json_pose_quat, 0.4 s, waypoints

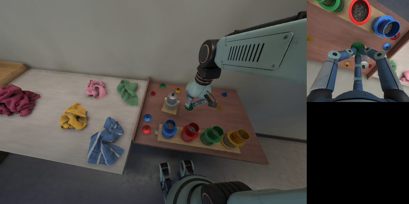R 323 -7 1021, 0 0 -100, 34 94 0, 7, tips 0 -12 146, 9 6 146, -10 6 145. Base. Camera 51 203 1426, 60 -6 -80, -10 -100 0
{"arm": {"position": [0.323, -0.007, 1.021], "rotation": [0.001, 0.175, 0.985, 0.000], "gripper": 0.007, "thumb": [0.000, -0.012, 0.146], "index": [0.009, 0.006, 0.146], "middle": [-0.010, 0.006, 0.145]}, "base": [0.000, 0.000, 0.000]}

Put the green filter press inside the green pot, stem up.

{"arm": {"position": [0.223, -0.107, 1.008], "rotation": [-0.003, 0.175, 0.985, 0.000], "gripper": 0.000, "thumb": [0.000, -0.005, 0.143], "index": [0.000, 0.000, 0.141], "middle": [-0.001, 0.001, 0.140]}}
